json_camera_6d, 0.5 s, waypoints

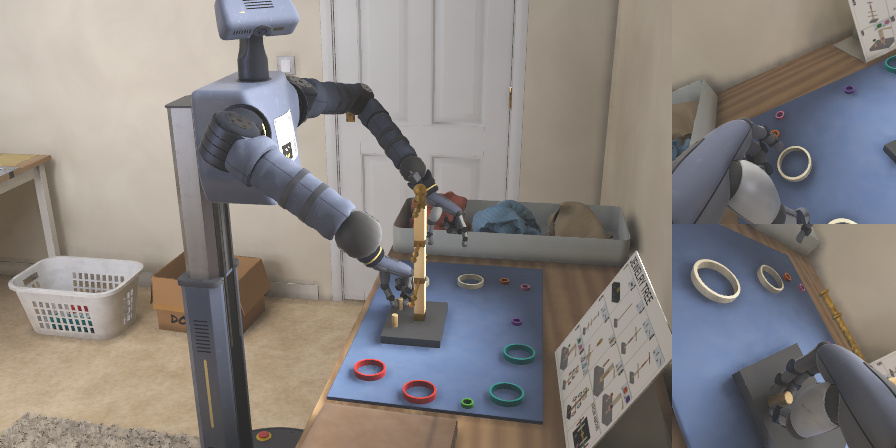R 160 196 1865, 13 97 21, 96 -18 24, 8, tips 15 34 124, 24 56 125, 6 59 125, -10 42 56, -22 42 51. L 304 47 2017, -3 100 5, -97 -4 24, 50, tips 15 -3 123, 15 -94 125, 6 -44 74, -10 -40 66, -22 -39 60. Base. Camera 892, -4 -94 -35
{"right": {"position": [0.160, 0.196, 1.865], "rotation": [-0.267, -0.172, 0.948, 0.955, -0.178, 0.237], "gripper": 0.008, "thumb": [0.015, 0.034, 0.124], "index": [0.024, 0.056, 0.125], "middle": [0.006, 0.059, 0.125], "ring": [-0.010, 0.042, 0.056], "little": [-0.022, 0.042, 0.051]}, "left": {"position": [0.304, 0.047, 2.017], "rotation": [-0.237, 0.041, -0.971, -0.971, -0.044, 0.235], "gripper": 0.050, "thumb": [0.015, -0.003, 0.123], "index": [0.015, -0.094, 0.125], "middle": [0.006, -0.044, 0.074], "ring": [-0.010, -0.040, 0.066], "little": [-0.022, -0.039, 0.060]}, "base": [0.000, 0.000, 0.000]}

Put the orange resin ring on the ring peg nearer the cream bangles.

{"right": {"position": [0.160, 0.194, 1.865], "rotation": [-0.268, -0.173, 0.948, 0.955, -0.178, 0.237], "gripper": 0.027, "thumb": [0.014, 0.025, 0.124], "index": [0.024, 0.068, 0.125], "middle": [0.006, 0.068, 0.125], "ring": [-0.010, 0.041, 0.062], "little": [-0.021, 0.039, 0.056]}, "left": {"position": [0.390, 0.083, 2.017], "rotation": [0.105, -0.010, -0.994, -0.990, 0.091, -0.106], "gripper": 0.024, "thumb": [0.016, -0.020, 0.107], "index": [0.016, -0.073, 0.107], "middle": [0.006, -0.043, 0.075], "ring": [-0.010, -0.040, 0.066], "little": [-0.021, -0.039, 0.060]}, "base": [0.000, 0.000, 0.000]}
